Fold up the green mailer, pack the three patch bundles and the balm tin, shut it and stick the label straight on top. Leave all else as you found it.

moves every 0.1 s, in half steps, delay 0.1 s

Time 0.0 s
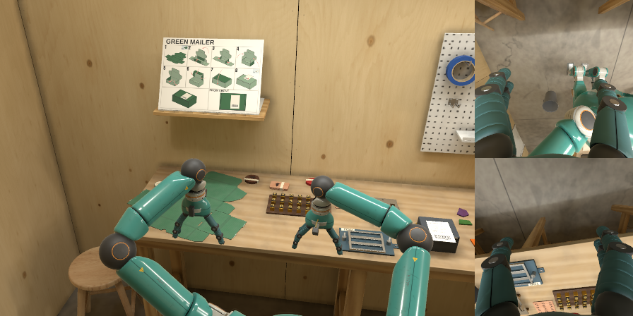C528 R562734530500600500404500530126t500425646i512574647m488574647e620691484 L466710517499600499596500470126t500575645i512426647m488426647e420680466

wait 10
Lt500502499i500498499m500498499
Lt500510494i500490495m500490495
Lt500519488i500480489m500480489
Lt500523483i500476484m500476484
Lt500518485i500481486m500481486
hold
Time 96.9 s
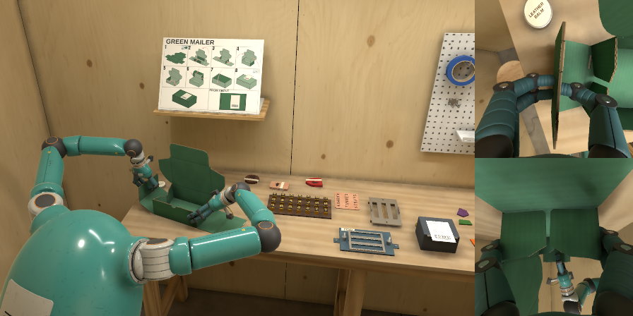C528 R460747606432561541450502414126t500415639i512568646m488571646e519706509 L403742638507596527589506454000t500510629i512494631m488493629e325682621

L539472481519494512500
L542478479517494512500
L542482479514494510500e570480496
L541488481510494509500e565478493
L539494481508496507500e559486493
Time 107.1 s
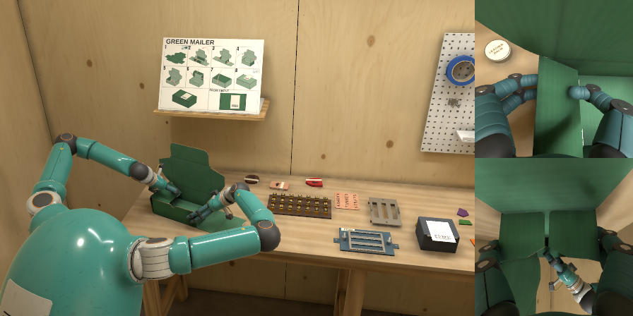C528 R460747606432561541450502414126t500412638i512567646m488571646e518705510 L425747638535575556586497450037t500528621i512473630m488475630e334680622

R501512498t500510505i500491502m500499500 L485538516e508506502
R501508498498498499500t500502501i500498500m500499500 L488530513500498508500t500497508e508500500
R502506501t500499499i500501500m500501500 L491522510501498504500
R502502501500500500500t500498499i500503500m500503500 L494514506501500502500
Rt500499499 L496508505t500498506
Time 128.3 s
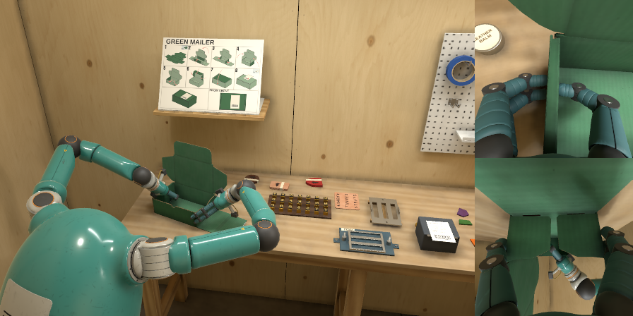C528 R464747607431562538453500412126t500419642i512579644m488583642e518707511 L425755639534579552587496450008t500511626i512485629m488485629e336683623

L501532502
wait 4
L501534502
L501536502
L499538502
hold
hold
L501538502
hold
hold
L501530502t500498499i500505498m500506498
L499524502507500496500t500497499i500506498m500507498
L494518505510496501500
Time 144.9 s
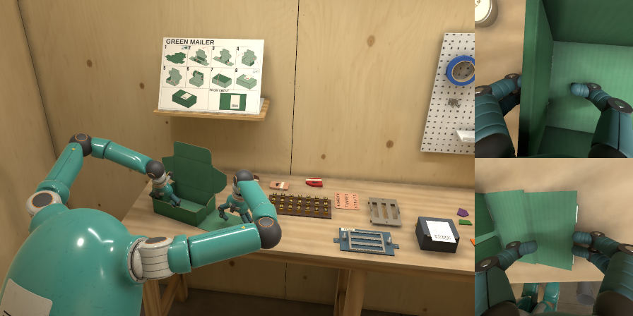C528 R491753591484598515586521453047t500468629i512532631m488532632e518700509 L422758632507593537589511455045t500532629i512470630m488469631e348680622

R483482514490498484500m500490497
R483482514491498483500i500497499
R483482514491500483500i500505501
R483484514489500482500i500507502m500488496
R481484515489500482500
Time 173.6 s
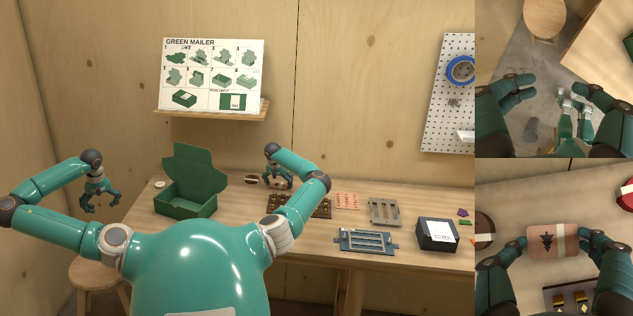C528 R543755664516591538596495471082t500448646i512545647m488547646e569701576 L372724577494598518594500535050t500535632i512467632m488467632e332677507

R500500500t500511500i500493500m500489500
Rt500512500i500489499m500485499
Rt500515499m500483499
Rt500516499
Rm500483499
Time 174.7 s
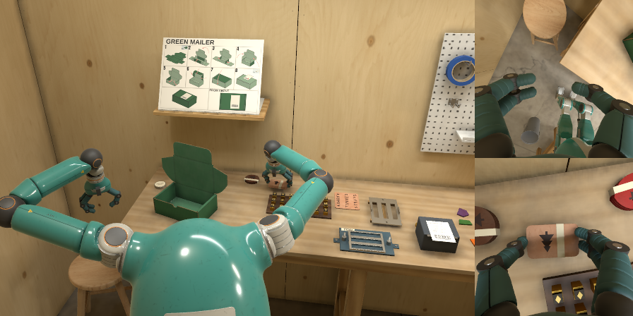C528 R541748660516591538596495471076t500450646i512540646m488546647e572698574 L372724577494598518594500535050t500535632i512467632m488467632e332677507

R479436446
R471446439
R467456431
R461462423498502499500
R455470415498504499500
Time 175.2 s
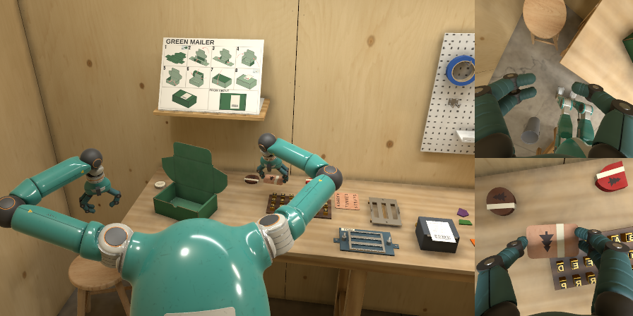C528 R533734642516591538595495470076t500450646i512540646m488546647e578691568 L372724577494598518594500535050t500535632i512467632m488467632e332677507

R448480409498506501500
R443486405499508502500
R440490400500510500500e490486505
R437492397498510499500e484484512
R437492399498510501500e471480518
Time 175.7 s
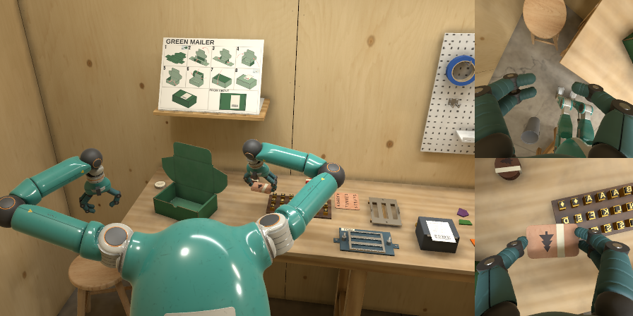C528 R517729613519591537593495463076t500450646i512540646m488546647e577687568 L372724577494598518594500535050t500535632i512467632m488467632e332677507

R434494401498510501500e464466521
R427494411498510501500e442442524
R415494428498510499500e419438534
R401498447498510499500e400442539
R389500466498508501500e385444534
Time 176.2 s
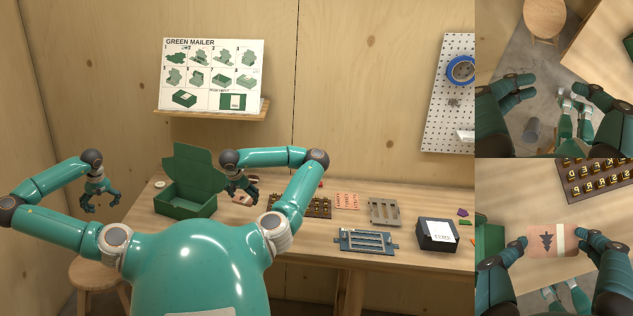C528 R494728593523591535589495454076t500450646i512540646m488546647e559674576 L372724577493598518594500535050t500535632i512467632m488467632e332677507

R385500488499508502500e379454528
R388500510500508500500
R394500533
R400502553499504502500
R405502565
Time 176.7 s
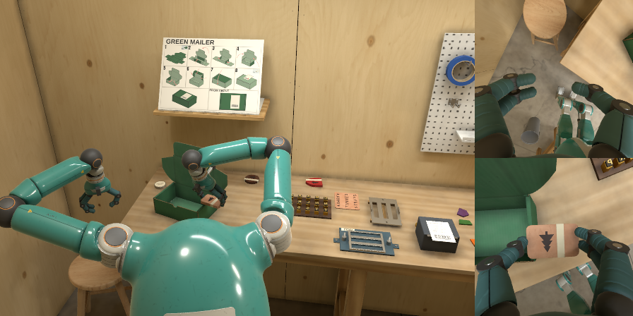C528 R467728598525591533586495449076t500450646i512540646m488546647e528669583 L372724577493598518594500535050t500535632i512467632m488467632e332677507

R405504571499502502500
R409510573502502501500
R420520576
R440540567
R465570552
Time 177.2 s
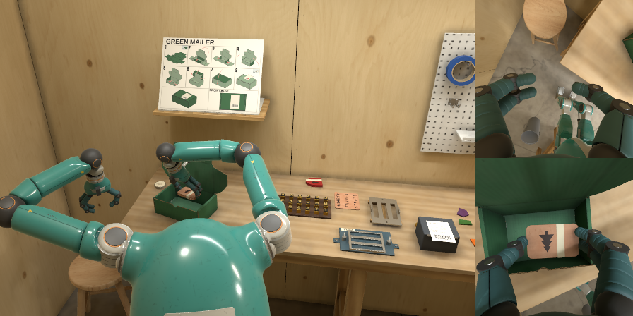C528 R445733617526591532585494447076t500450646i512540646m488546647e503677583 L372724577493598518594500535050t500535632i512467632m488467632e332677507

R483588535
R497590518
R500574506
R502546501
R500520500
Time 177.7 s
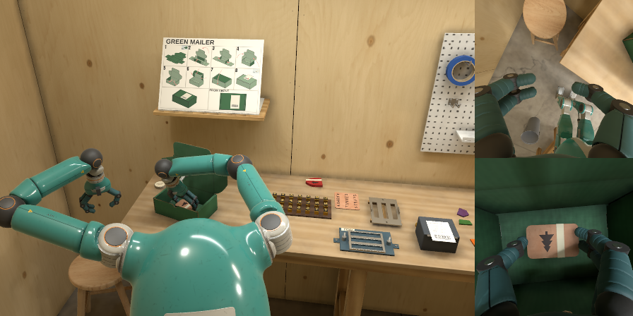C528 R443754622525591533585495448076t500450646i512540646m488546647e500688585 L372724577494598518594500535050t500535632i512467632m488467632e332677507

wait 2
R502502501t500512499i500495500m500485499
Rt500505500i500498500m500494500
Rt500499500i500501500m500501500
Rt500498500i500502500m500502500
Rt500497500i500504500m500503500
Rt500496500i500506500m500504500
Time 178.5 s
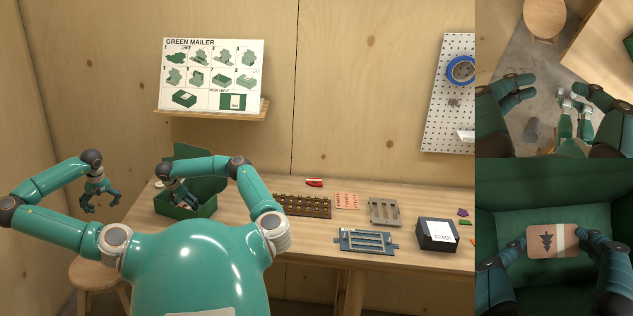C528 R443754622525591533585495448080t500448646i512540646m488548647e500689585 L372724577494598518594500535050t500535632i512467632m488467632e332677507

Rt500494500i500516500m500507500
Rt500498500i500517500m500505500
R500500500i500510500
Ri500501500m500502500
Rt500501500
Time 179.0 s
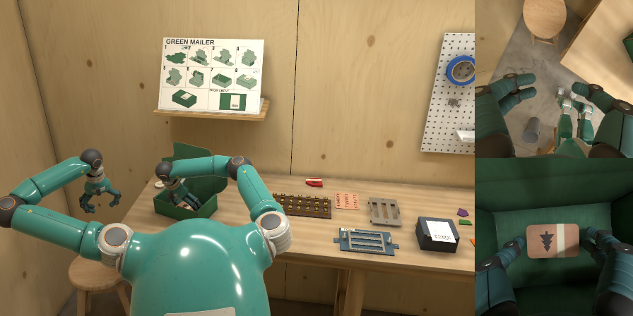C528 R443754622525591533585495448093t500445646i512555647m488554647e500689585 L372724577494598518594500535050t500535632i512467632m488467632e332677507

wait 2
Rm500499500
hold
R500492500
R501478498
R497450495
R495424488e497450489
R502410471e510442488
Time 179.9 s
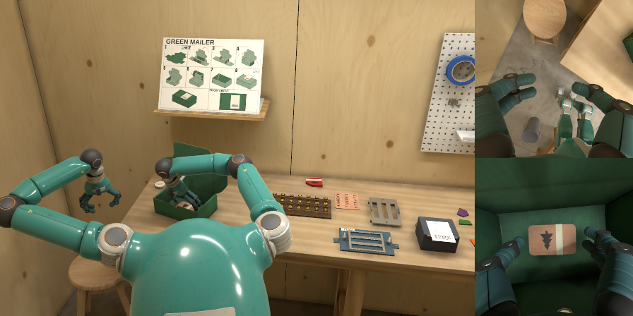C528 R443746621525591533585495448092t500445646i512555647m488554647e500682583 L372724577494598518594500535050t500535632i512467632m488467632e332677507

R515412452e524442491
R541436439e551454499
R567462431e574464504
R590482431
R603492435
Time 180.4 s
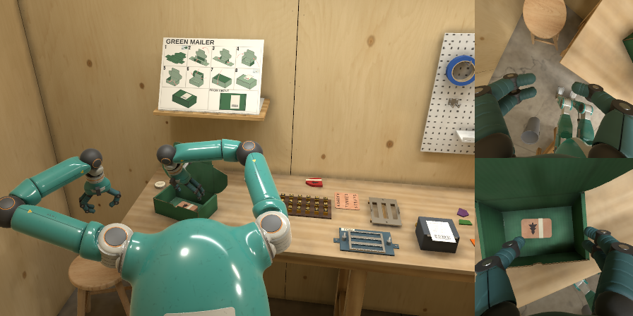C528 R456728604525591534585496448092t500445646i512555647m488554647e517671583 L372724577494598518594499535050t500535632i512467632m488467632e332677507

R610496440
R611498446498498499500
R612500467498490499500
R616502491499482498500e624500469
R619502515501474498500
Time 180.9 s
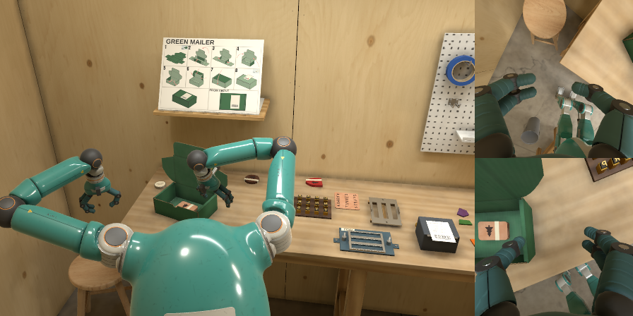C528 R483728594523591535588496453092t500445646i512555647m488554647e548669578 L372724577494598518594499535050t500535632i512467632m488467632e332677507

R616500531501468498500
R604504544501466498500
R584506555502466499500
R555510567503468497500
R529514578503468497500e529518482
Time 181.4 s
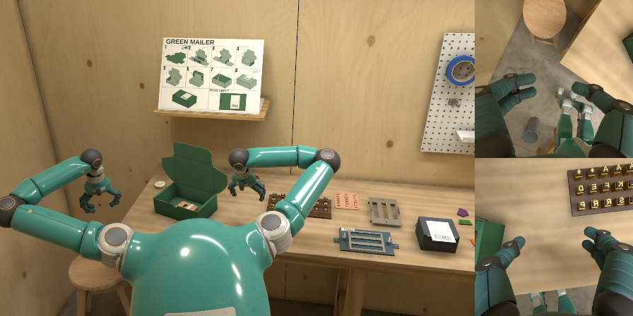C528 R510728605512590542598496481092t500445646i512555647m488554647e577676564 L373724577494598518594500535050t500535632i512467632m488467632e332677507

R514518584502470499500e512512493
R511518587502470499500
R511516587502470499500
R509516586504470499500
R509518586504470499500
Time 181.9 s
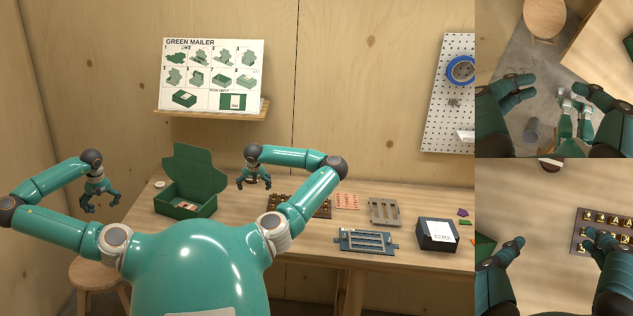C528 R514734631499589545599495513092t500445646i512555647m488554647e578680565 L372724577494598518594500535050t500535632i512467632m488467632e332677507

R509518586502472499500
R507518586502476499500
R505520585502480499500e473514527
R502522584502488501500
R500524584
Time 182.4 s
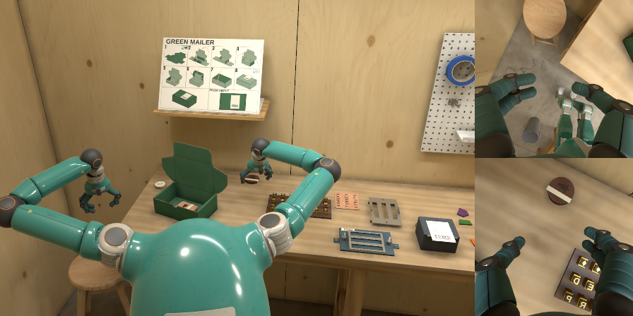C528 R516738652491589545595494532092t500445646i512555647m488554647e572685572 L372724577494598518594500535050t500535632i512467632m488467632e332677507

R498528583
R498526581502500499500
R496528574
R493528565
R494524548
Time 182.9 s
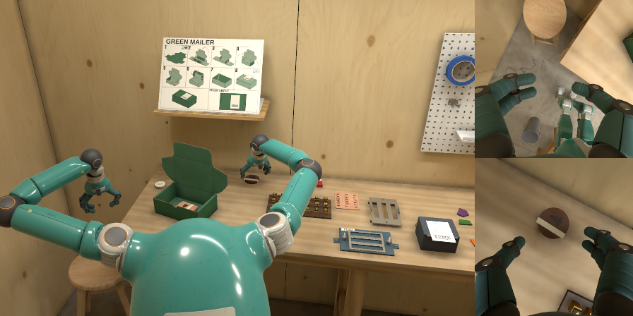C528 R515746674490589546594494533092t500445646i512555647m488554647e556693582 L372724577493598518594500535050t500535632i512467632m488467632e332677507

R495514530
R498504514
R499500504
hold
R500500500
Rt500503500i500497500m500497500
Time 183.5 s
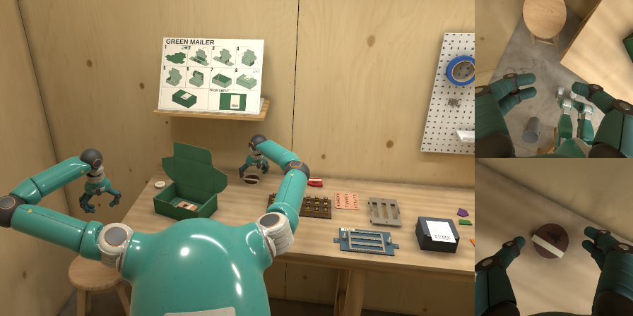C528 R514749679490588546594493532092t500445646i512554647m488554647e551695584 L372724577494598518594500535050t500535632i512467632m488467632e332677507

R500504500t500502500i500498500m500498500
R498508499t500507500i500495500m500495500
R496510499t500499500i500499500m500499500
R496510499t500504500i500495500m500495500
R496510499t500499500i500499500m500499500
R496510499t500503500i500496500m500497500
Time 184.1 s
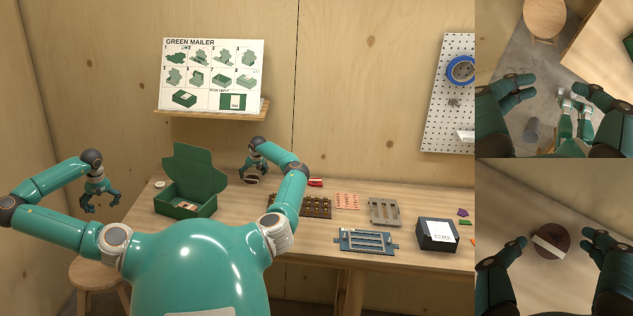C528 R513751679490588546594493532083t500449646i512550647m488549647e551696585 L372724577494598518594500535050t500535632i512467632m488467632e332677507

R496510499t500499500i500501500m500501500
R498510499
R500510500t500499500m500502500
R500510500
R500510500
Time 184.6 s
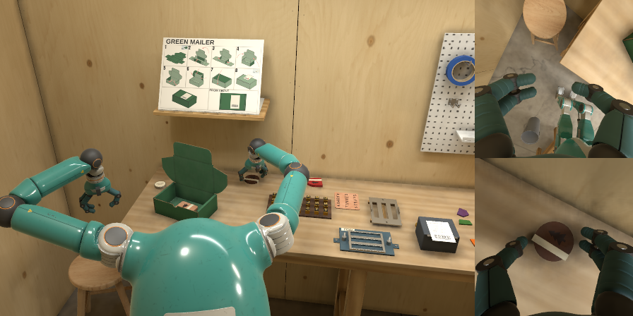C528 R513754679490588546594493532084t500449646i512550647m488550647e551697585 L372724577494598518594500535050t500535632i512467632m488467632e332677507

R500510500
R500512500
R500500500
hold
hold
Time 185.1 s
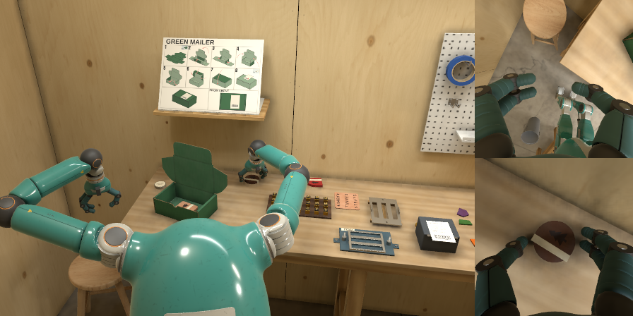C528 R513754679490588546594494532084t500449646i512550647m488550647e551698585 L372724577494598518594500535050t500535632i512467632m488467632e332677507

hold
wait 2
Rt500508500i500493500m500493500
Rt500513500i500488500m500488500
Ri500488500m500488500
Ri500488500m500488500
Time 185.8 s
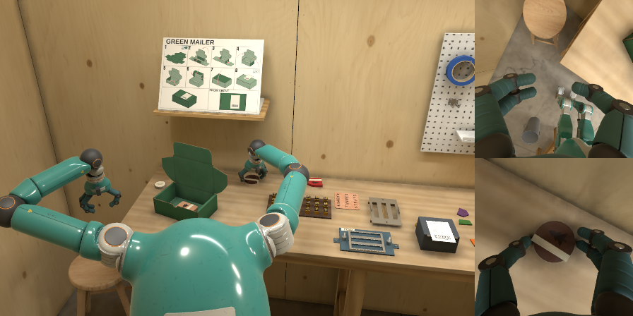C528 R512754679490588546594493532065t500459646i512540647m488541647e551698585 L372724577494598518594500535050t500535632i512467632m488467632e332677507

Rt500498500i500495500m500501500
Ri500495500m500501500
Rt500505499i500499499m500497499
Rt500511499i500495499m500491499
Rt500515498i500492499m500488499
Rm500488499
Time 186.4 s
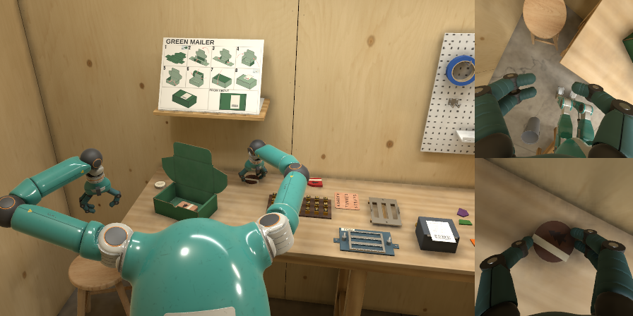C528 R513755679490588546594493532059t500461645i512532646m488540647e551698585 L372724577494598518594500535050t500535632i512467632m488467632e332677507

Rt500514498i500491499m500485498
hold
hold
R502490492
R504478480
R506458466
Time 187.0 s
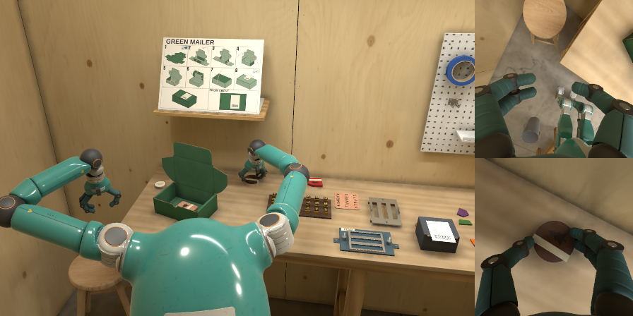C528 R513753678491588546594493532058t500461645i512532646m488539647e554696584 L372724577494598518594500535050t500535632i512467632m488467632e332677507

R506446452
R507448435
R504458424
R502466417
R501472415
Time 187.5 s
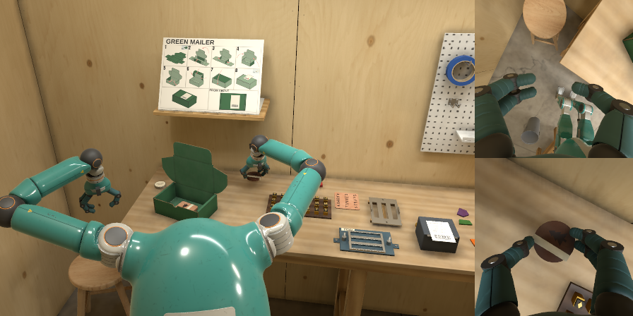C528 R514741661491588547594493532058t500461645i512532647m488539647e569687575 L372724577494598518594500535050t500535632i512467632m488467632e332677507

R499476408498506501500
R495478400498514501500
R490478395500522500500e529470465
R486478387498528499500
R486480383498532501500
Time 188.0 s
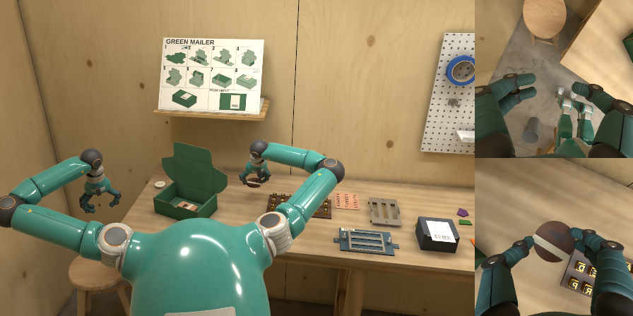C528 R513734634496588548598493520058t500461645i512532647m488539647e579681564 L372724577494598518594500535050t500535632i512467632m488467632e332677507

R485480385498532501500
R484480387498532499500
R478480393498534499500e478474510
R456486411498532499500e450470533
R430490435498530499500
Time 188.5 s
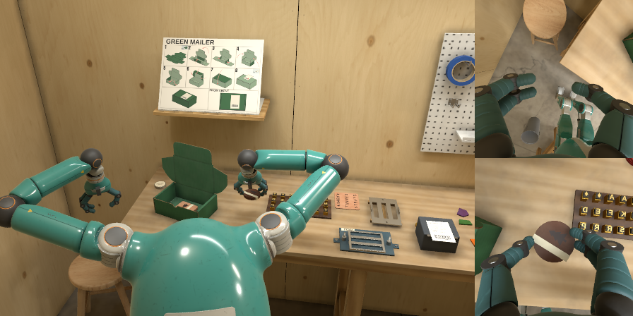C528 R509728604510588547599494490058t500461645i512532647m488539647e575674565 L373724577494598518594500535050t500535632i512467632m488467632e332677507

R404496458498530499500
R388498476498528499500
R381500485498528501500e353474551
R383500494499526502500e356464527
R388500516500522500500e372476515
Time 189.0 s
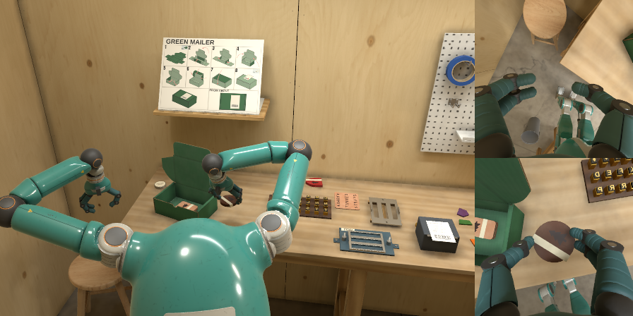C528 R481728595522588541593493464058t500461645i512532647m488539647e539667581 L372724578493598518594500535050t500535632i512467632m488467632e332677507

R396502539500520500500
R401502558499516502500
R406504568499514502500
R413510574502510501500
R422520577502506501500
